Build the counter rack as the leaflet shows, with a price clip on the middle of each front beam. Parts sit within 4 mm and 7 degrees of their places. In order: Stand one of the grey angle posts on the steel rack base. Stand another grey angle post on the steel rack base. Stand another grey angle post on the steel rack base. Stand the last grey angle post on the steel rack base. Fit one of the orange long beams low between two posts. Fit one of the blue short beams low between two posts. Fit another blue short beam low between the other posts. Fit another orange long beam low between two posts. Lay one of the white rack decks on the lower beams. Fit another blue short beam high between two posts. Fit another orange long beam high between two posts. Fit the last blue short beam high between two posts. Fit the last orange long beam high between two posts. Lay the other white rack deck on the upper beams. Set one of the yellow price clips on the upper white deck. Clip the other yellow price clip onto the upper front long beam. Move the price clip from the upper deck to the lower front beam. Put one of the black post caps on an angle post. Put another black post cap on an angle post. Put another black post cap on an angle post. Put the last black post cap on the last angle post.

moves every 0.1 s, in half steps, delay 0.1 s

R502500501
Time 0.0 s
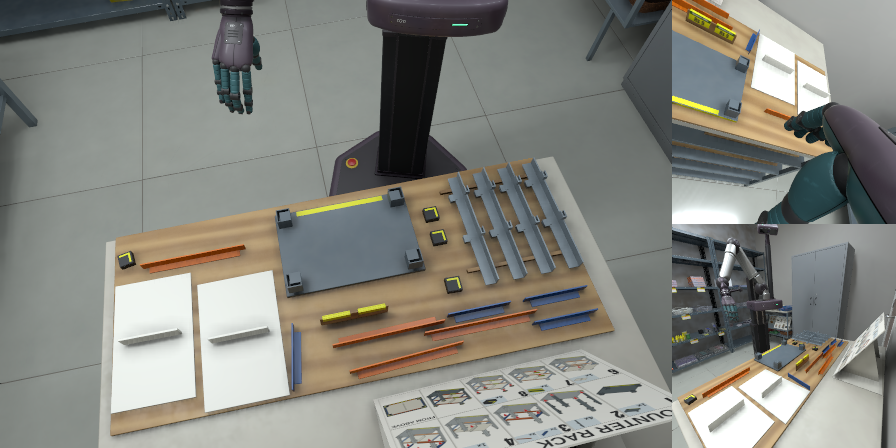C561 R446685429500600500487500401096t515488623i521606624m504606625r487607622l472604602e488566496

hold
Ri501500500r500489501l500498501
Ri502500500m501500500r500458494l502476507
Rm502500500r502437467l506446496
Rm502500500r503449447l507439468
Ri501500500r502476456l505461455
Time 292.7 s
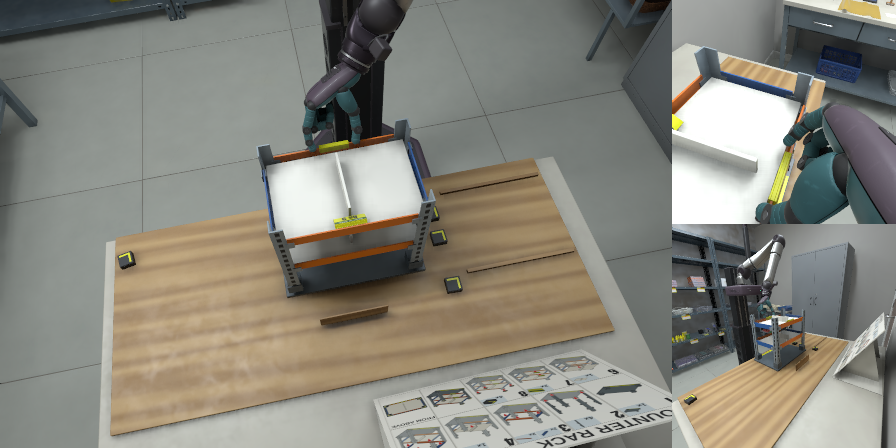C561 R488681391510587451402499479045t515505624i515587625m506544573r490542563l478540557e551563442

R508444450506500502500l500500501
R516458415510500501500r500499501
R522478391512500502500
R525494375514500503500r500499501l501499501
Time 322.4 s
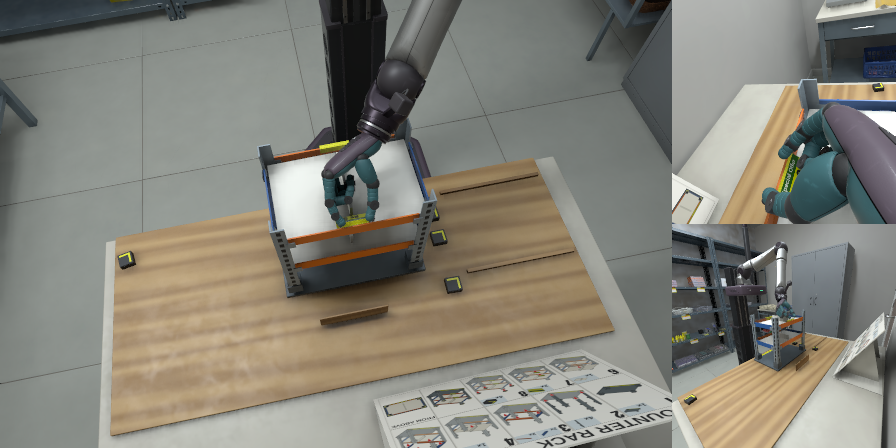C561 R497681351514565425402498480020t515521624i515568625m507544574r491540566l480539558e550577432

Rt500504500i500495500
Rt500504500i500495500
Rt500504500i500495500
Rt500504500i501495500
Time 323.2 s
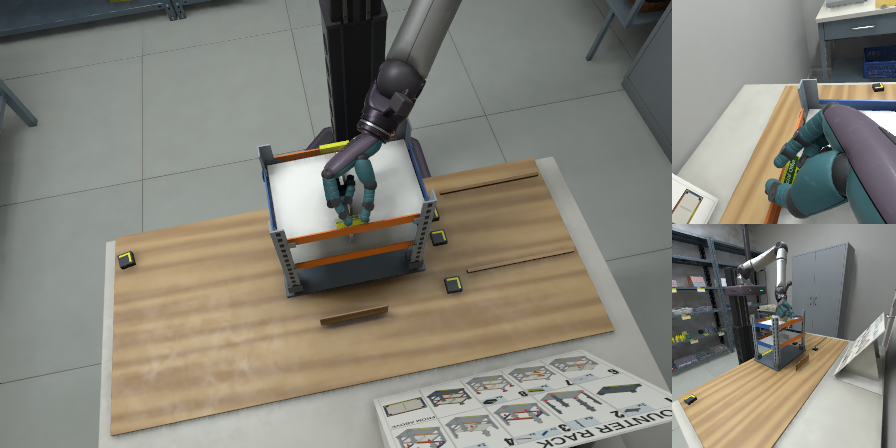C561 R497681351514565425402498480005t515530624i516556626m507544574r491540566l480539558e550577432

Rt500505500i500496500
Rt500505500
R499508502t500505500
R499490502t500505500
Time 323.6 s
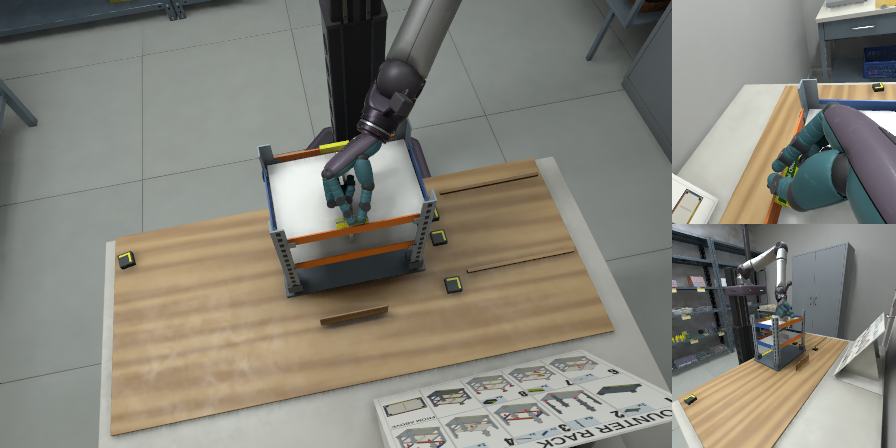C561 R497681351514565425402498480000t515537624i517551626m507544574r491540566l480539558e550577432

R499470504t500505500
R499452504t500503500i500498500l499500501e501464517
R496446507t500505498i501493498m500500499r499501498l501500499e502462520
R498462506i501493498m500500497r499500497l501500498e501474515
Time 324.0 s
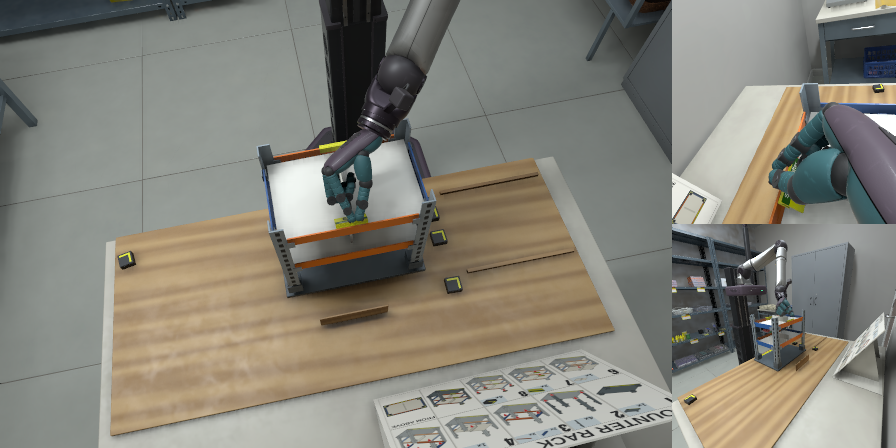C561 R497677351514564424402499481000t515540625i516552626m507544574r491540567l478539560e550574434

Ri501495498r499500497l501500497e500488506
R497494501t501506499m500500497r500500497
Rt501505499i501497499m500500498l500501498
Rt500505499i500499500m500500499r500501499l500500499
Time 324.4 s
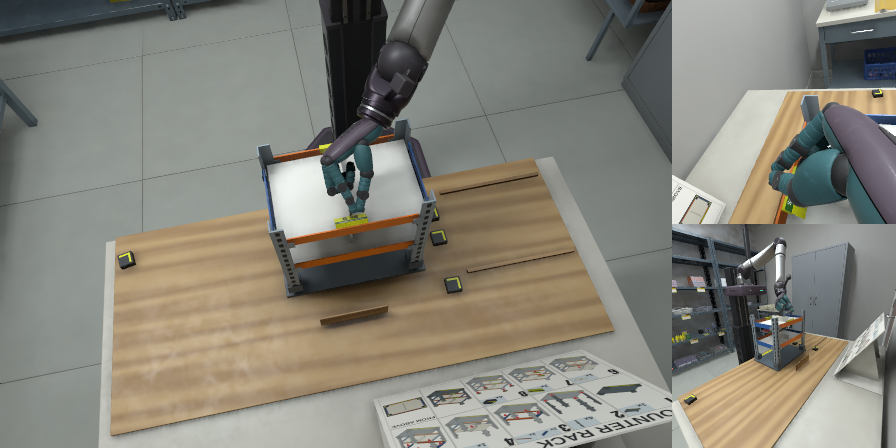C561 R497672351514563424402499481000t515538625i517549625m507544571r490540563l479539557e550570436

Rt500504499i500502501m500500502r499500501l500500501
Rr499500502l500499502
Rt501507498i501497499
Ri501495498m500500499r500501499l501500500
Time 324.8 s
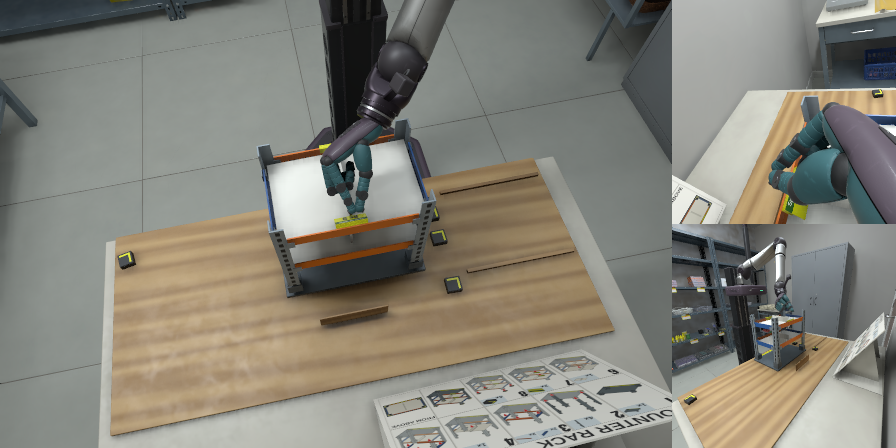C561 R497672351514563424402499481000t515539625i517551626m507544571r490540563l479539557e550570436

R497498497508500501500t500501499i499501500m500500499r500500499
R497498491518500504500t500485501i498519503m500500501r500500501l500500501
R499496485528500505500t500471500i498534501m499500503r500500502
R499496483534500507500t500470500r500500502l500500502
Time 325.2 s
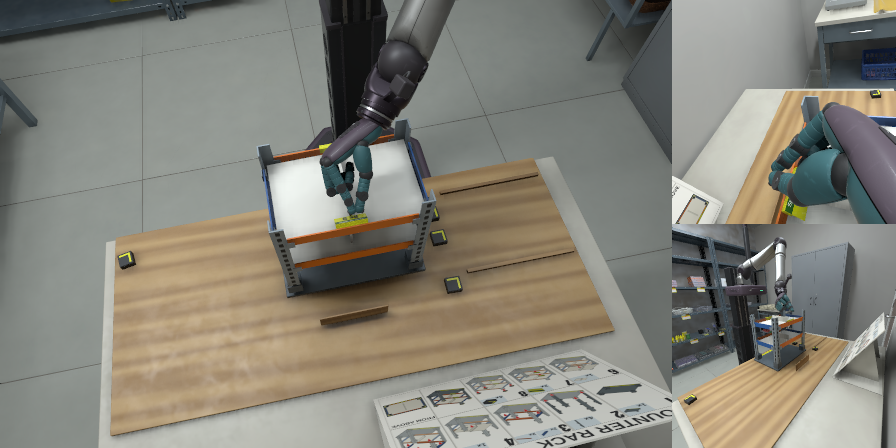C561 R497672350513568428402499481003t515533625i516557627m507544572r490540564l479539558e552571437

R501496479534500507500i499523497m500500502r500500502
R505494479534498507500i499510498e590614534
R507494479534498507500t500497499
R502494482532500506500
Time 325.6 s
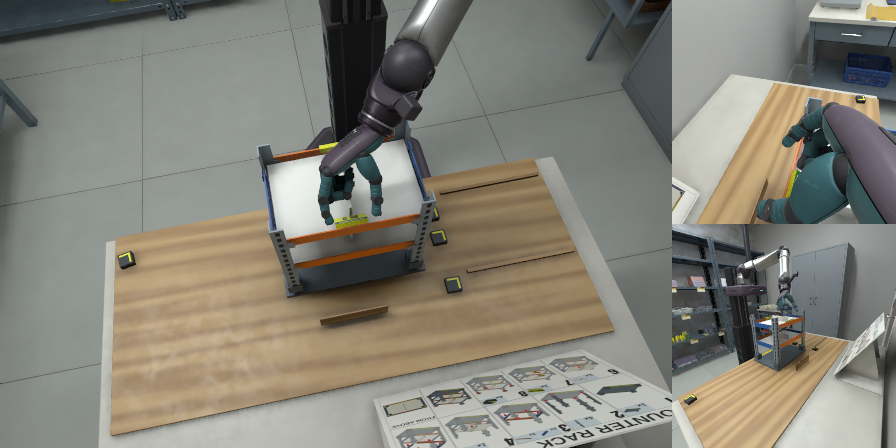C561 R497672348511580441402499480042t515508625i515586626m506544574r490540566l479539559e564583442

R498500487529502508500
R496506488525502506500i500499500
R496506492520500504500
R497504497510500501500t500501500
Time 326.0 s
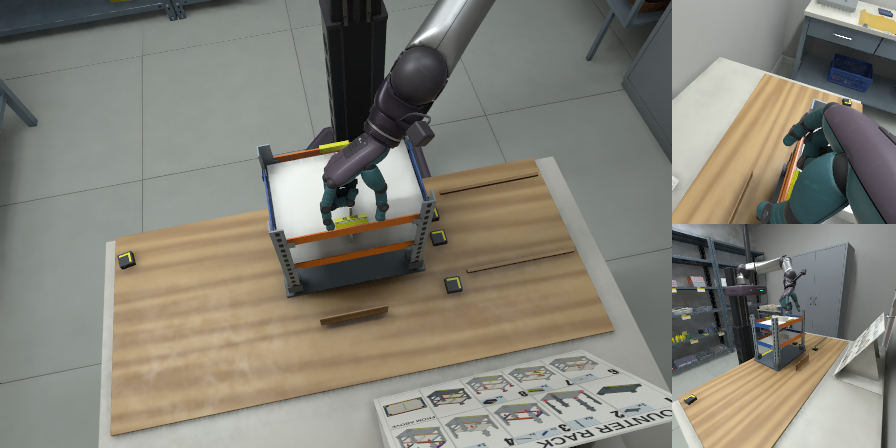C561 R498673345507591458402498480044t515507624i515586626m506544574r490540566l479539559e568596442

Rt500501500
R497500501
hold
hold
R498502506492500497500
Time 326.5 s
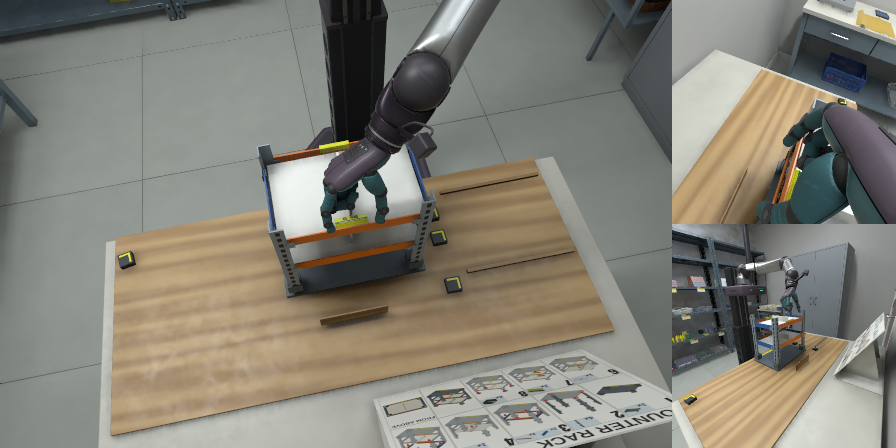C561 R498673344507592461402499480043t515507624i515586626m506544574r490540566l479539559e567596441

R497506514480500496500
R497510520468500494500
R494512523463500492500
R491516527463500492500
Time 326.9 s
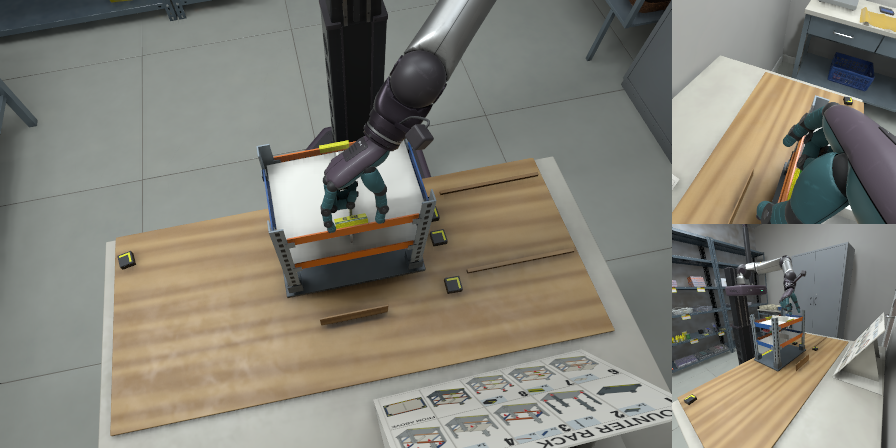C561 R498674345509588453402499480043t515507624i515586626m506544574r490540566l479539559e568594442

R489518528465502492500
R493514527464502494500
R499510523464500494500
R503518516468498494500
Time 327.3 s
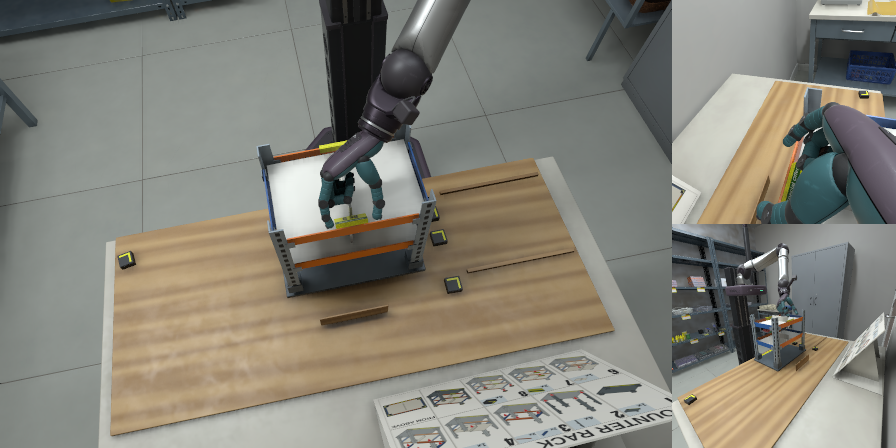C561 R496677350512573433402498481043t515507624i515586626m506544574r490540566l479539559e551573435

R503532509479498493500
R501534504
R499522502496500499500
hold
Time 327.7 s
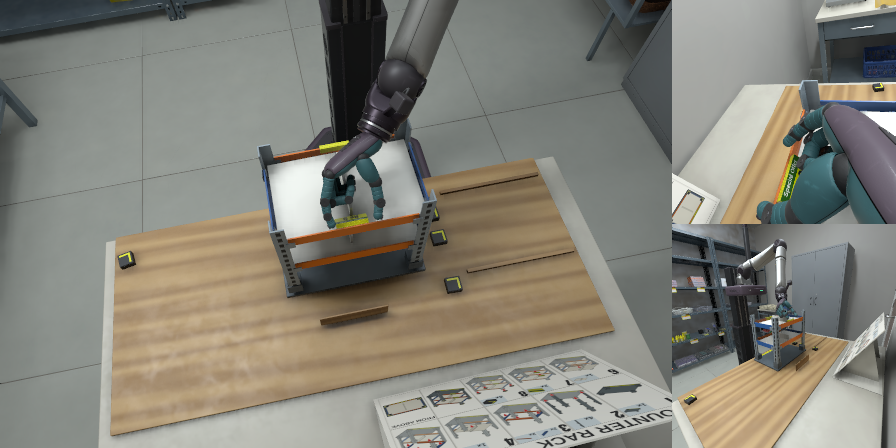C561 R497680350514564425402499481043t515507624i515586626m506544574r490540566l480539558e546575431

hold
Rl499499502
R501512503497500497500t500503500i500498500l498499502
Rt500505500i500496500
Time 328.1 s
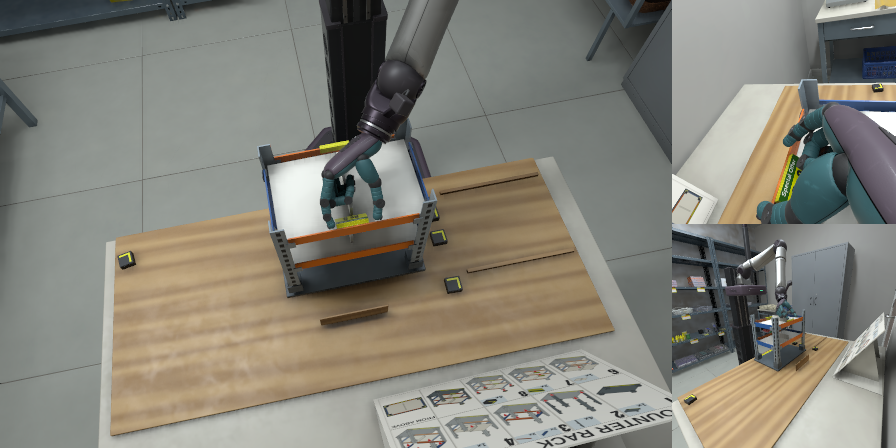C561 R497681351514565425402498481043t515507624i515586626m506544574r490540566l480539558e547575431

Rt500505500i500496500l498500502
Rt500505500i500496500r501500500
Rt500504500i500495500
Rt500504500i500495500
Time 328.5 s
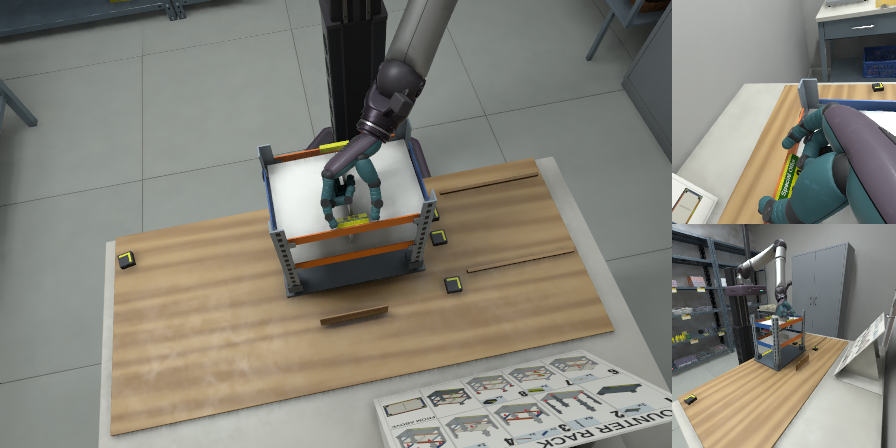C561 R497681351514565425402499480035t515512624i515582626m506544574r490540566l480539558e546575431

Rt500503500i500495500
Rt500503500i500494500
Rt500504500i500494500
Ri500494500
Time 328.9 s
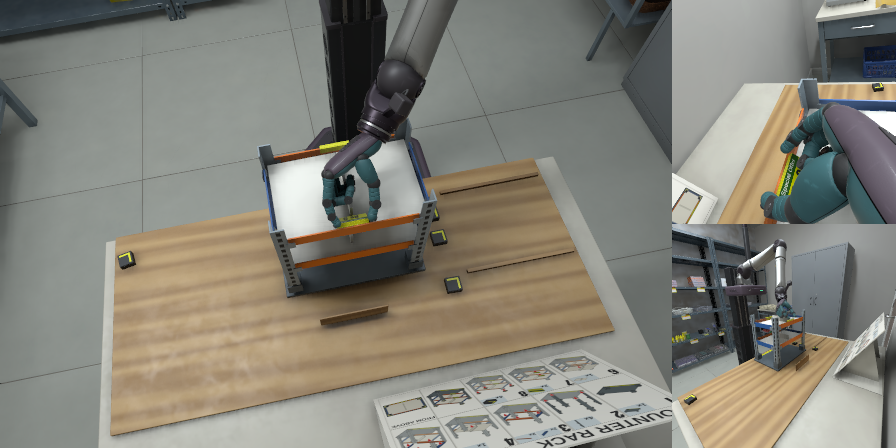C561 R497681351514565425402499480028t515516624i515575626m506544574r491540566l480539558e546575431

Rt500504500i500494500l497500502
Rt500504500i500494500
Rt500504500i500494500
Rt500504500i500494500
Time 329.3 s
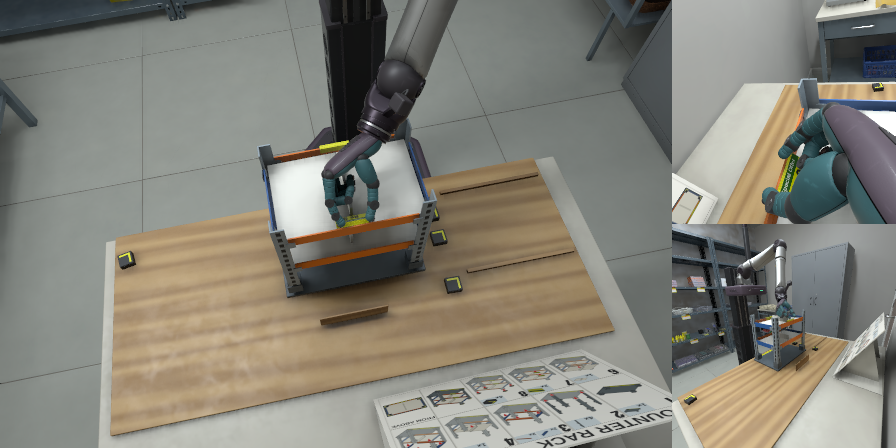C561 R497681351514565425402499480020t515521624i515568626m507544574r491540566l480539558e546575431

Rt500504500i500494500
Rt500504500i501494500
Rt500504500i501493500
Rt500504500i501494500
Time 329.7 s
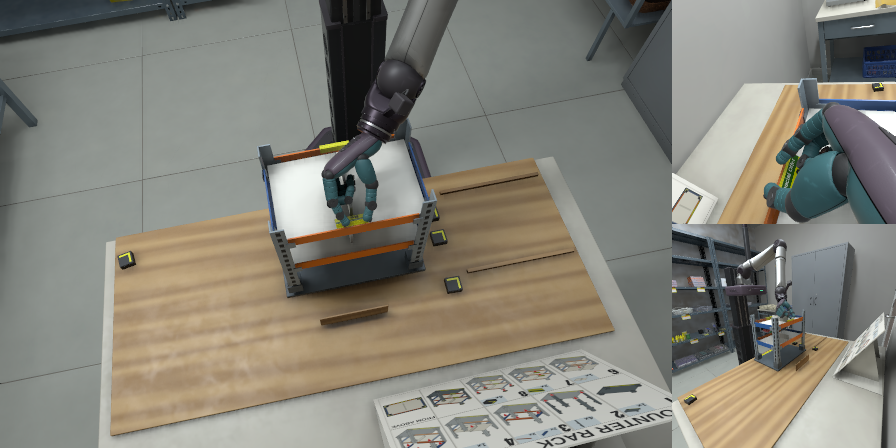C561 R497681351514565425402499480012t515525624i515561626m507544574r491540566l479539558e546575431

Rt500504500i501493500
Rt500505500i501494499
Rt500505500
Rt500505500
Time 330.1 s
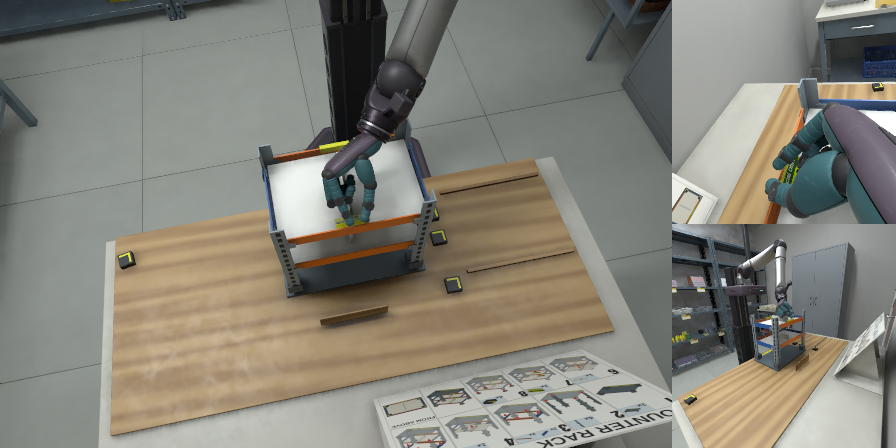C561 R497681351514565425402499480003t515530624i517553626m507544574r491540566l479539558e546575431

Rt500505500
Rt500505500
R500510500t500505500
R499496502t500505500
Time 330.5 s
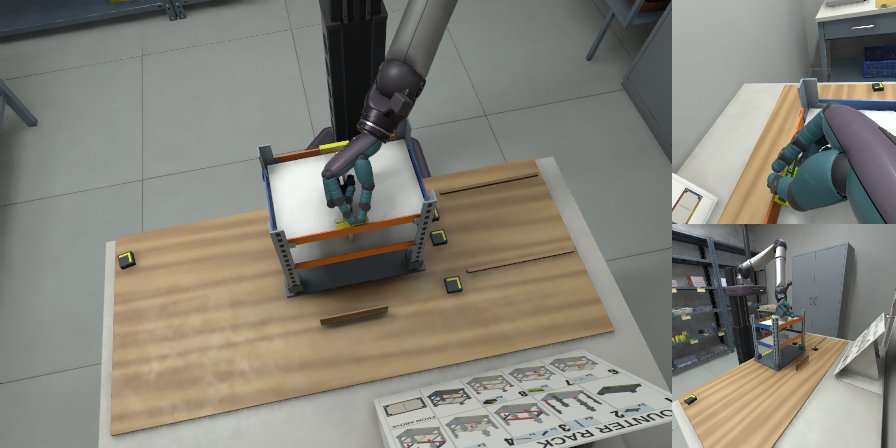C561 R497681351514565425402499480000t515536624i517551625m507544574r491540566l479539558e546575431

R499474502t500505500i500499500
R499456504t500502499i500499500l499500501
R498444506t501507498i501493498m500500498r500500498l500500499
R497456508t501505498i501494498m500500497r500500497l501501497
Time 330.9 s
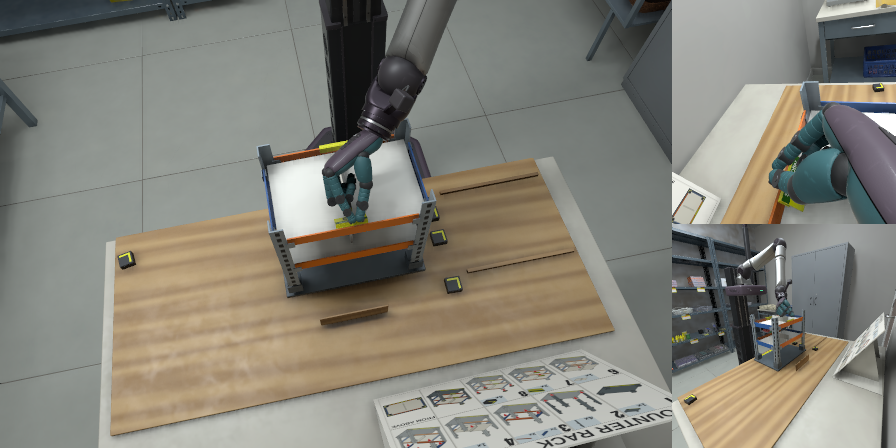C561 R497677351514565425402499480000t515540625i517552626m507544574r491540566l478539560e546572432

Rt500505499m500500497r499500497
Rm500500497r499500497l501501497
Rm500500497
Rr500501498l500500498
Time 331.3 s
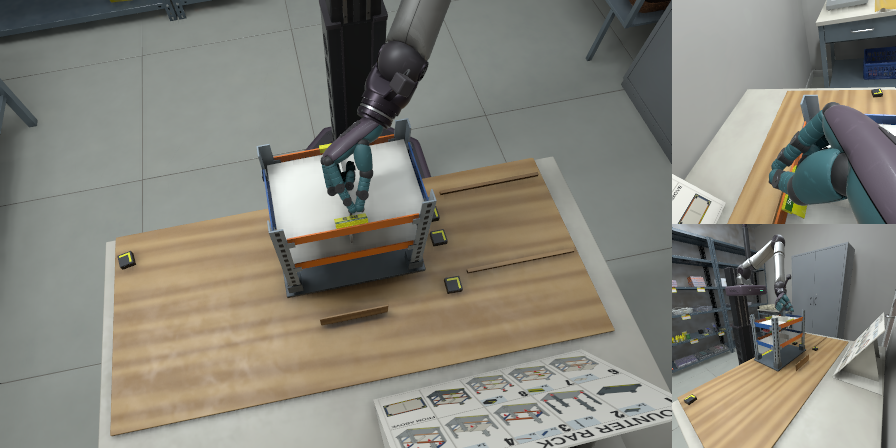C561 R497672351514564424402499481000t515540625i517551625m507544571r490540563l479540557e546568435

hold
R497498497508500503500t501500499i500501500r500501500l500499500
R497498489520500504500t500484501i498518502m500500503r499500502l500500502
R496500486529502508500t500470500i498527501m500500505r499499505l500500502
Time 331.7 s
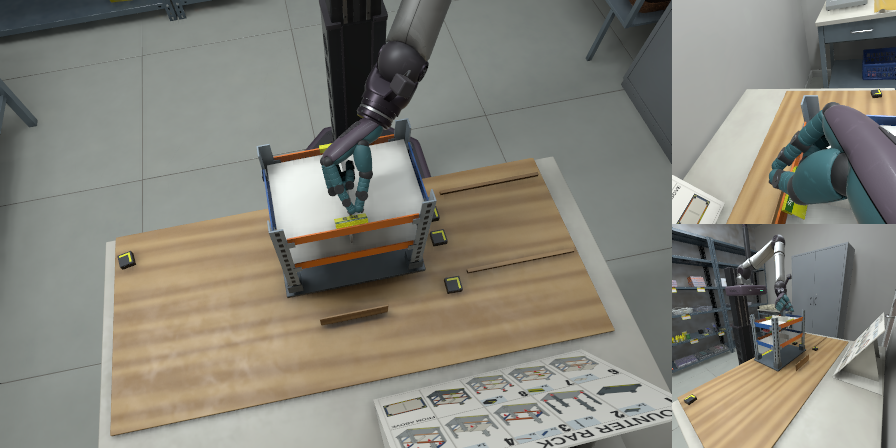C561 R497672351514566426402499481000t515539624i517552626m507544569r490541561l479540555e546568435

R496504486530502506500t500470500i499531500m500500505l500500502
R493508489528502505500r500500502l500500502
R504498480527498503500i500510499r500500501e626660551
R513492475532496506500
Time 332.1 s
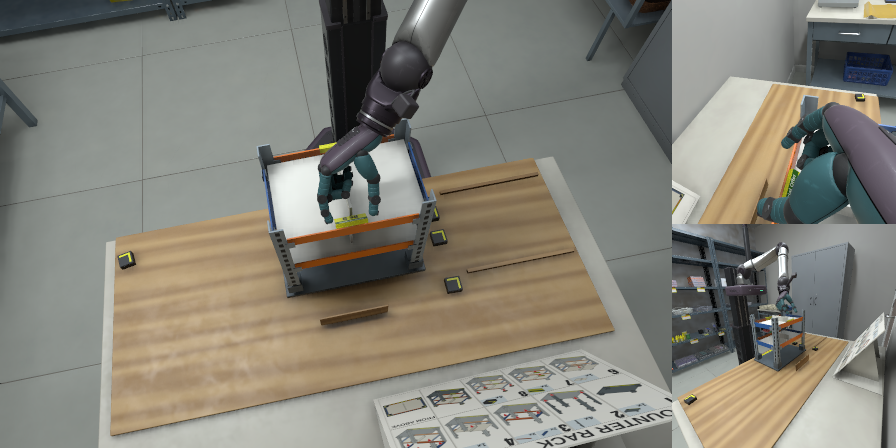C561 R496674349510578439402499482040t515509625i515584626m507544574r490540565l478540558e557576439

R513488473535498508500
R503496480537500510500l501499501
R494498485529502508500
R494500494518502504500
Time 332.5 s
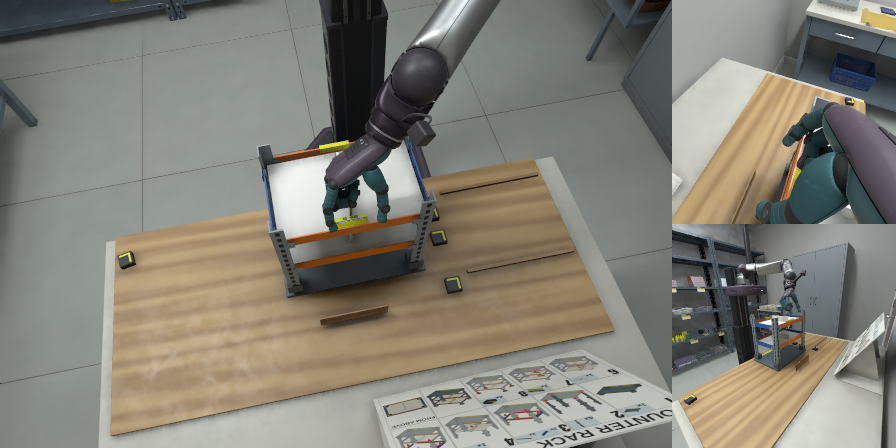C561 R498673344507590458402499480043t515507625i515586626m507544574r490540566l479539559e570601443

hold
hold
hold
hold
R496504507489498496500
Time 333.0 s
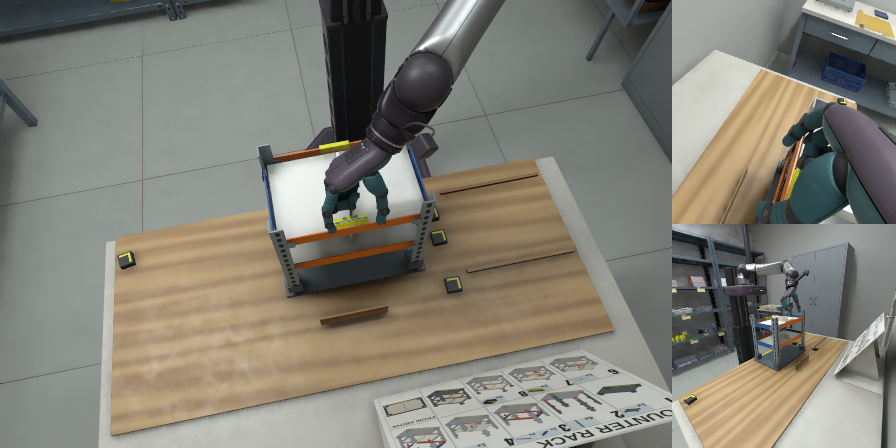C561 R498673344506592461402499481043t515507625i515586626m507544574r490540566l479539559e569602443

R495508515477498494500
R494510523466498493500
R490514528465500492500
R486516529468504494500e434374470
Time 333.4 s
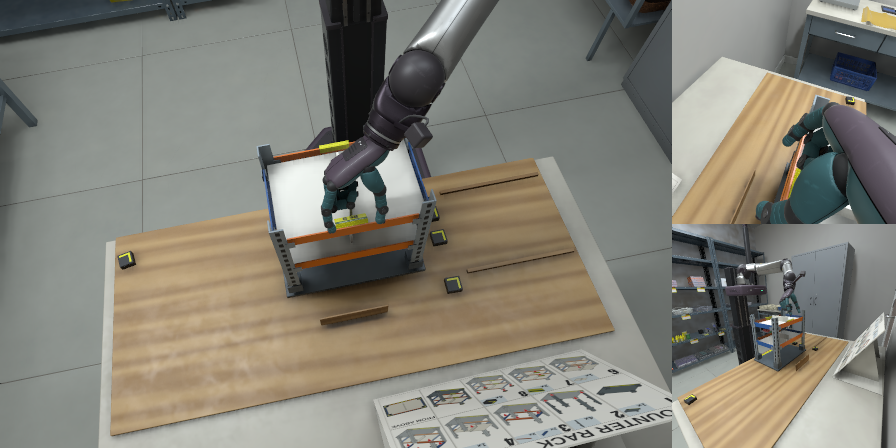C561 R498674346509587451402499480043t515507625i515586626m507544574r490540566l479539559e570598444

R487514525470502494500e394356450
R496508520470500494500e379378447
R505506516466496493500
R508514515467496491500
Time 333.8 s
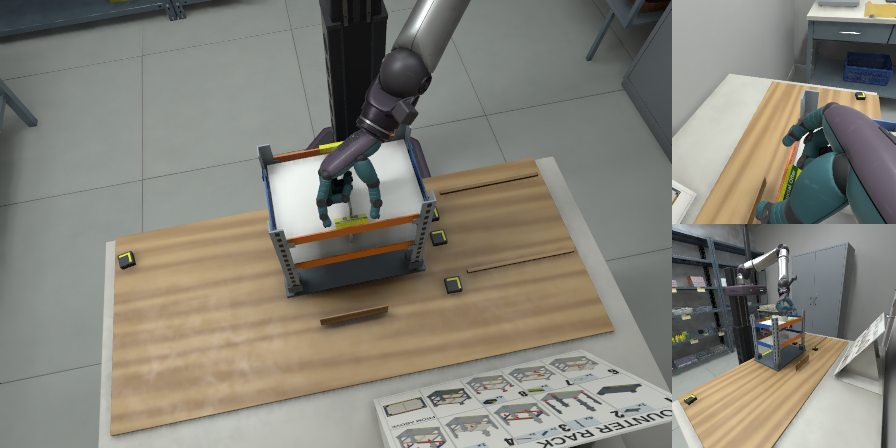C561 R496677349511576436402498481043t515507625i515586626m507544574r490540566l479539559e555576437

R504528512475498494500
R501536504
R499528504492500497500
hold
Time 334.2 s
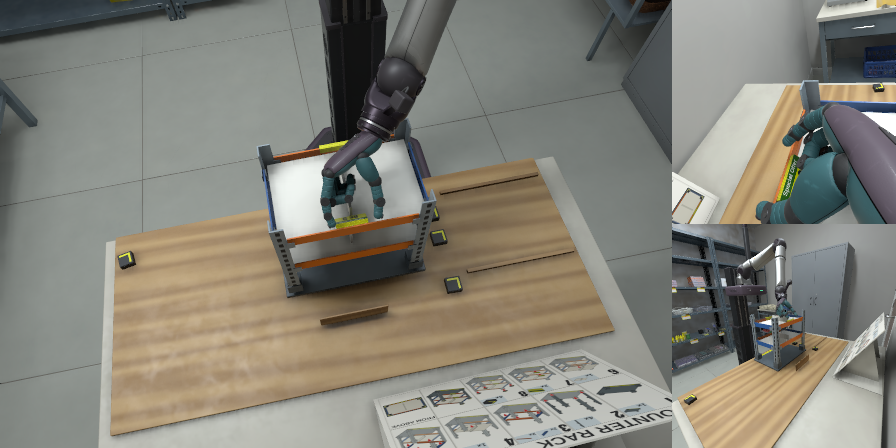C561 R497680350514564425402499480043t515507625i515586626m507544574r490540566l479539559e546574431

Rl499500502
hold
hold
Rt500504500i500497500
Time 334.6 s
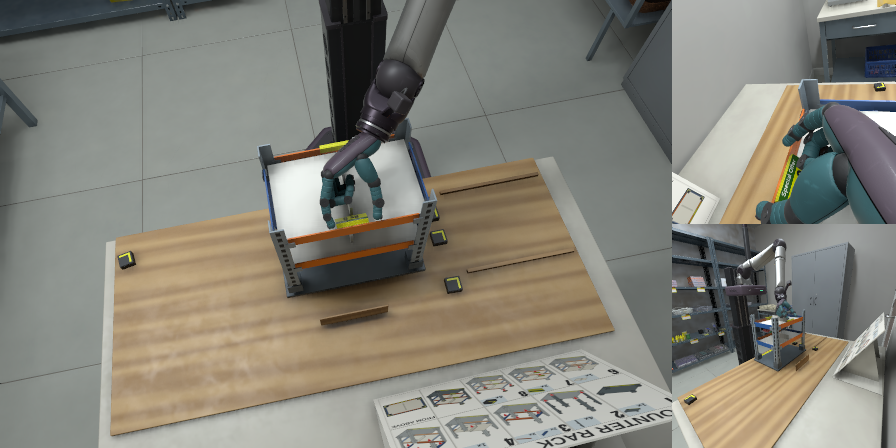C561 R497680351515565425402499480043t515507625i515586626m507544574r490540566l480539558e545575431

hold
Ri500497500
Rt500503500i500496500
Rt500503500
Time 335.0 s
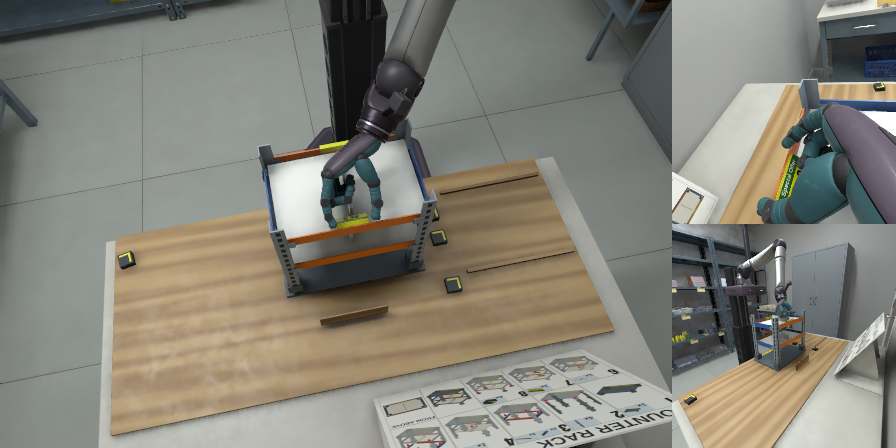C561 R497680351515565425402499480038t515511625i515583626m507544574r490540566l480539558e545575431

Rt500503500i500496500
Rt500503500i500495500
Rt500504500i500495500
Rt500504500i500494500r501501500
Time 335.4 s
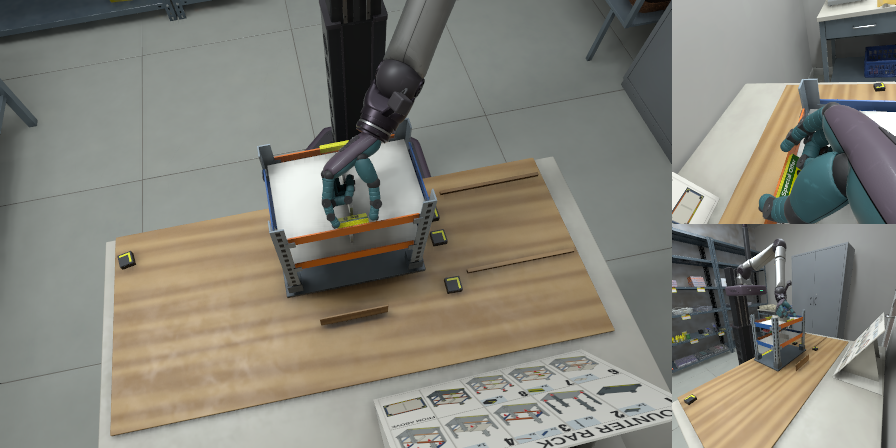C561 R497680351515565425402499480031t515514625i515577626m507544574r490540566l480539558e545575431

Rt500504500i500494500
Rt500504500i500493500
Rt500504500i500493500l498500502
Rt500505500i500493500
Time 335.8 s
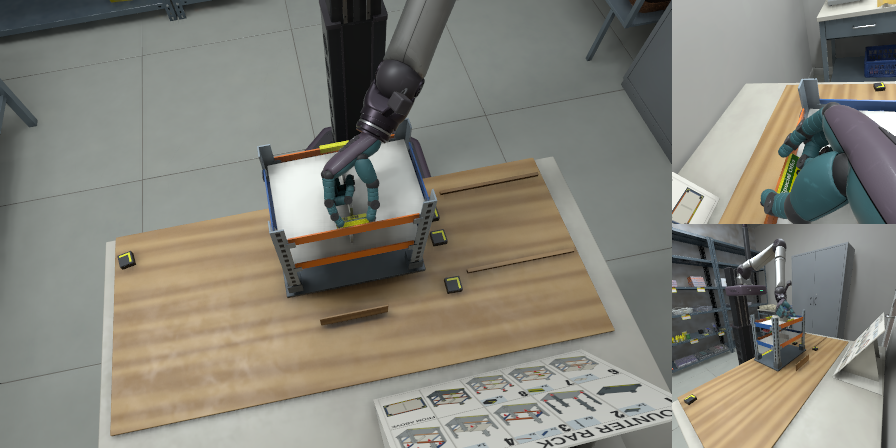C561 R497681351515565425402499480023t515519625i515570626m507544574r491540566l481539558e545575431

Rt500505500i500493500
Rt500505500i500493500
Rt500505500i501493500
Rt500505500i501493500
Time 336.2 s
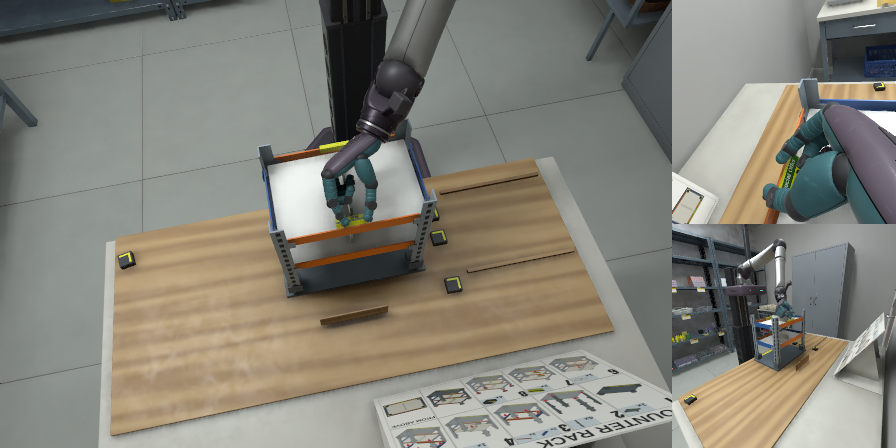C561 R497681351515565425402499480012t515525625i516560626m507544574r491540566l480539558e545575431

Rt500506500i501493500
Rt500506499i501493499
Rt500506500
Rt499505500i500497499
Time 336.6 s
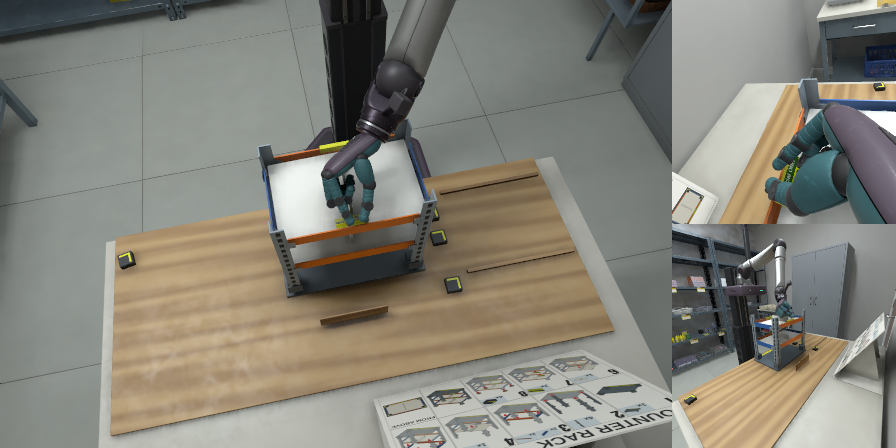C561 R497681351515565425402499480001t515532624i517552625m507544574r491540566l480539558e545575431

Rt500504500i500499500
Rt500505500
Rt500505500
R499502502t500505500
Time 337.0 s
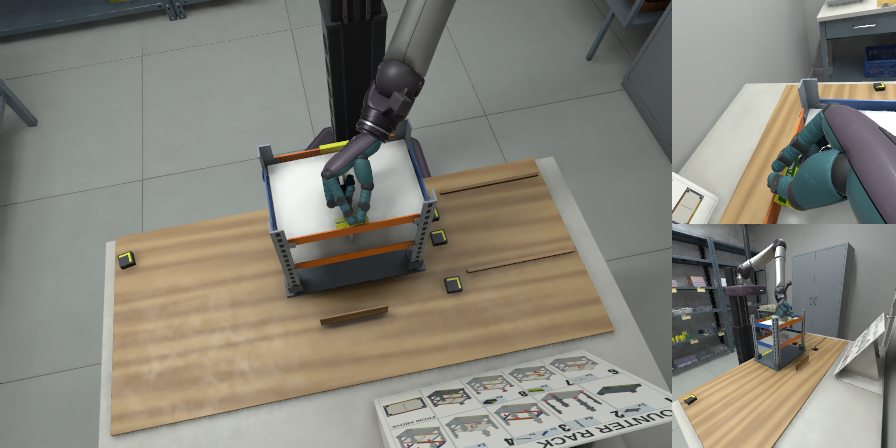C561 R497681351515565425402499480000t515537625i517551626m507544574r491540566l480539558e545575431

R499484502t500506500
R499464504t500505498i500495498m500500499l498500501
R498448506t501506498i501493498m500500497r500500497l499500498
R496448507t500505498i501494498
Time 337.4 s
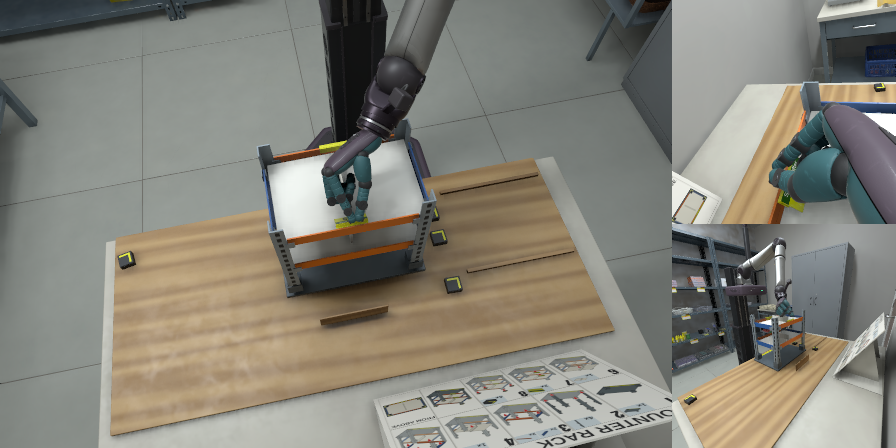C561 R497677351515564425402499480000t515540625i517551626m507544574r491541566l479539560e545573431

R496468505m500500497r499500497l501500497
R497486503500500500500m500500497r499500497l500501498
Rl500501498
Rm500500498r500501498
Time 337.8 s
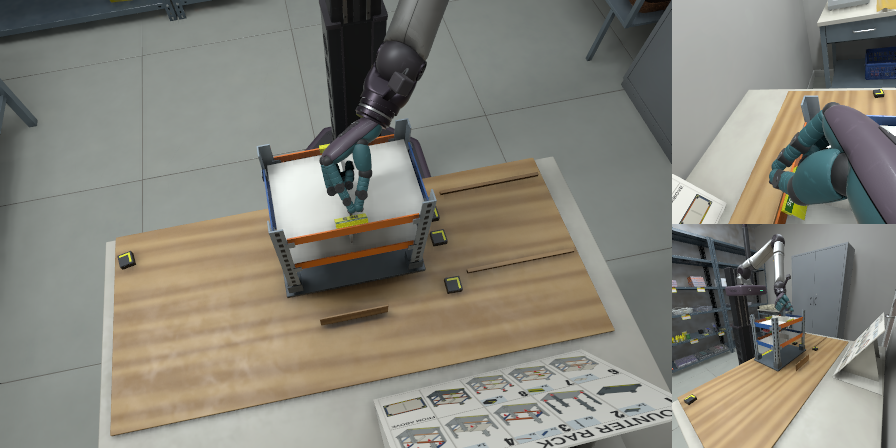C561 R497672351515564424402499480000t515540624i517551625m507544570r490541562l479540556e544567434

Rt501504498r500501499
R497500501504500501500t501502499i501498499
R497502501512500502500t500490501i499510502m500500502r500500502l500499501
R498502499520500504500t500475501i498528502m500500505r499500503l501498503
R496502499525500506500t500469500i498533500m500500506r499501503l500499504
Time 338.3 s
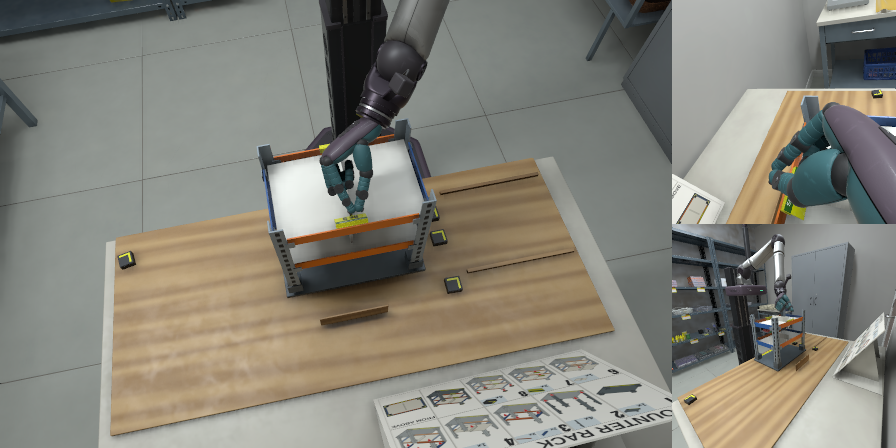C561 R497672351514567427402499480000t515535625i517556626m507544569r490541561l478540556e546567435

R496502499527500507500t500476499i499526498r500500502l501499503
R496504499528502505500t500488499i500512498r500500502l500500502
R497504497528500505500e614610543
R501502496528498505500r500499501
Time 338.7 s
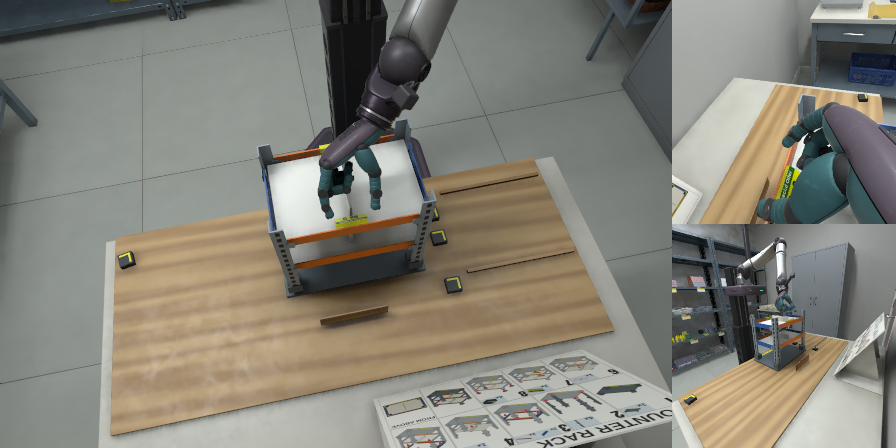C561 R496673351512577437402499480042t515508625i515586626m507544574r490541564l479539559e554571438

R504498495527498507500r500499501
R501498496527500507500
R496502499527502507500
R494504500528502505500
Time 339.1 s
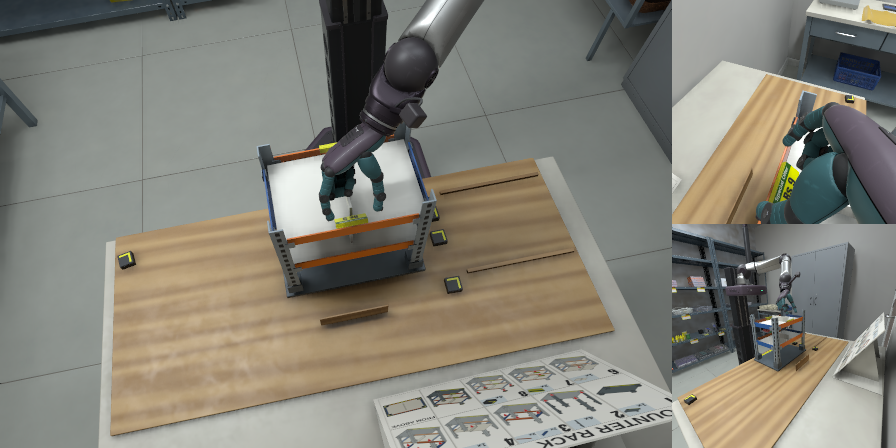C561 R497674351509587451402499479043t515507624i515586625m507544574r490540566l478539560e570592445

R496504499528500505500
R497504497528500505500
R497504497527500507500
R496504499527502507500
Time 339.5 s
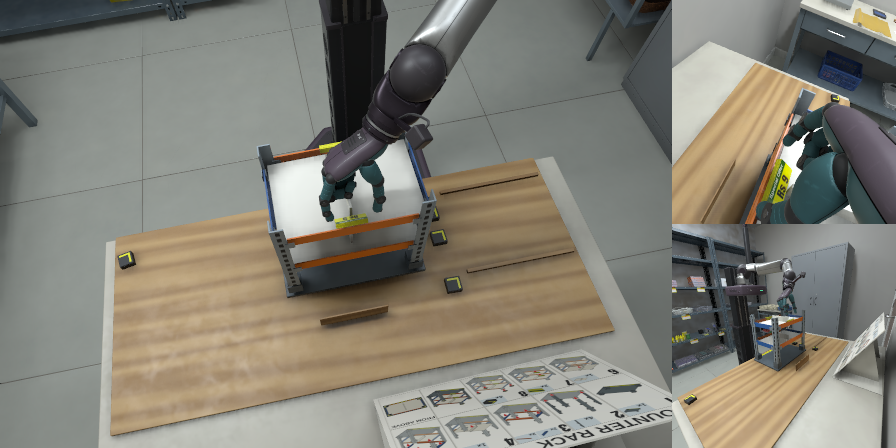C561 R497675351506594466402499479043t515507624i515586625m507544574r490540566l478539560e570599444

R496502499528500505500
R496504499528500505500
R495504496528500505500
R497506497528500505500
